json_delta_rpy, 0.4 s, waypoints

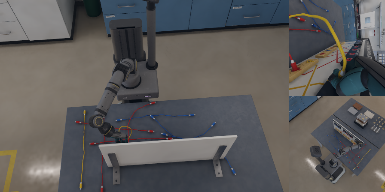R 612 -47 229, 55 6 -83, -13 99 -2, 0, tips 27 50 82, 17 36 90, 5 39 52. Base. Camera 1160 81 1574, -54 0 -84, 6 100 -3

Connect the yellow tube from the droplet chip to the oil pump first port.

{"arm": {"position": {"x": -0.2, "y": 0.2, "z": -0.1}, "rotation": {"roll": 0.0, "pitch": 0.1, "yaw": 0.0}, "grip": 0.10, "thumb": {"thumb_x": -11.9, "thumb_y": -30.8, "thumb_z": 7.3}, "index": {"index_x": -2.5, "index_y": 18.7, "index_z": 1.2}, "middle": {"middle_x": 0.0, "middle_y": -2.7, "middle_z": 6.0}}, "base": {"forward": -0.2, "left": 0.0, "turn_left": 0.0}}
